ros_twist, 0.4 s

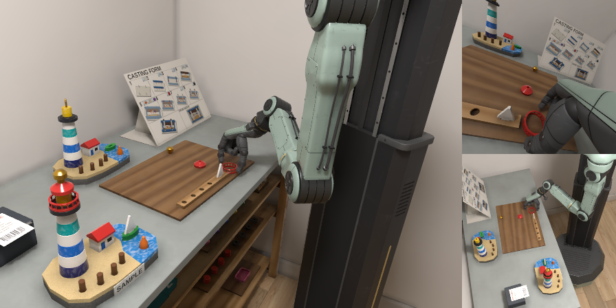R 23 -425 38, 20 2 -98, 18 -98 2, 46, tips 20 11 149, 20 101 150, 8 52 90, -13 49 80. Base. Camera 692 549 634, -51 -74 -43, -84 54 6

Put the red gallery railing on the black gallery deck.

twist: {linear: {x: 0.000, y: 0.000, z: -0.012}, angular: {x: 0.00, y: 0.00, z: -0.02}}
gripper: {position: 0.037}
thumb: {thumb_x: 0.000, thumb_y: 0.011, thumb_z: 0.000}
index: {index_x: 0.000, index_y: -0.014, index_z: 0.000}
middle: {middle_x: 0.000, middle_y: 0.000, middle_z: 0.000}
ring: {ring_x: 0.000, ring_y: 0.000, ring_z: 0.000}
cmd_vel: {linear: {x: 0.000, y: 0.000}, angular: {z: 0.000}}
